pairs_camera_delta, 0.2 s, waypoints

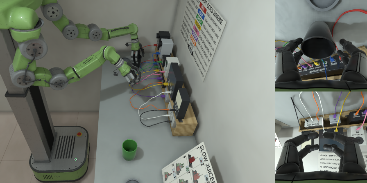R 7 -71 1309, 70 59 41, 13 -67 73, 10, tips 19 -13 130, 18 13 131, -18 13 131, -18 -13 130. L 6 -273 1765, 17 79 59, 43 -60 68, 99, tips 19 58 146, 18 -57 147, -18 -57 147, -18 58 146. Base. Camera 1070, 9 -73 -68

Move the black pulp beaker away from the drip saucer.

R: position x=+0 y=+0 z=+0 grip=-1 thumb thumb_x=+0 thumb_y=+0 thumb_z=+0 index index_x=+0 index_y=+0 index_z=+0 middle middle_x=+0 middle_y=-1 middle_z=+0 ring ring_x=+0 ring_y=+0 ring_z=+0 | L: position x=-4 y=-15 z=-14 rotation rx=+0.0 ry=+0.0 rz=+0.1 grip=+1 thumb thumb_x=+0 thumb_y=+0 thumb_z=+0 index index_x=+0 index_y=+0 index_z=+0 middle middle_x=+0 middle_y=+0 middle_z=+0 ring ring_x=+0 ring_y=+0 ring_z=+0 | base forward=+0 left=+0 turn_left=+0.0
